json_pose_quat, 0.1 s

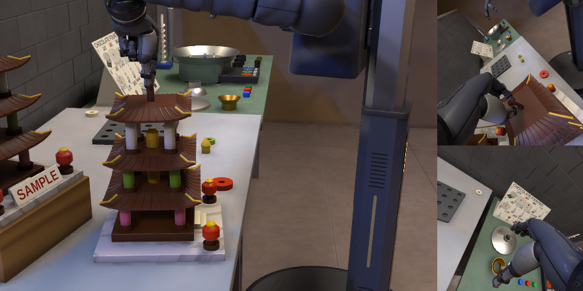R 438 -319 316, 0 0 -100, 100 5 0, 96, tips 15 -12 123, 21 106 124, 4 106 125, -13 107 122, -28 104 102. L 260 564 310, 2 -7 -100, -29 95 -7, 1, tips 16 -35 124, 17 -58 126, 6 -45 63, -10 -43 56, -22 -41 51. Base. Camera -232 1452 540, 35 -87 -34, -93 -37 0
{"right": {"position": [0.438, -0.319, 0.316], "rotation": [0.000, 0.689, 0.725, 0.001], "gripper": 0.096, "thumb": [0.015, -0.012, 0.123], "index": [0.021, 0.106, 0.124], "middle": [0.004, 0.106, 0.125], "ring": [-0.013, 0.107, 0.122], "little": [-0.028, 0.104, 0.102]}, "left": {"position": [0.260, 0.564, 0.310], "rotation": [0.005, -0.149, 0.988, -0.036], "gripper": 0.001, "thumb": [0.016, -0.035, 0.124], "index": [0.017, -0.058, 0.126], "middle": [0.006, -0.045, 0.063], "ring": [-0.010, -0.043, 0.056], "little": [-0.022, -0.041, 0.051]}, "base": [0.000, 0.000, 0.000]}

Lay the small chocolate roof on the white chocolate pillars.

{"left": {"position": [0.260, 0.564, 0.303], "rotation": [0.006, -0.149, 0.988, -0.040], "thumb": [0.018, -0.052, 0.118], "index": [0.019, -0.041, 0.119], "ring": [-0.011, -0.042, 0.056], "little": [-0.021, -0.041, 0.051]}}
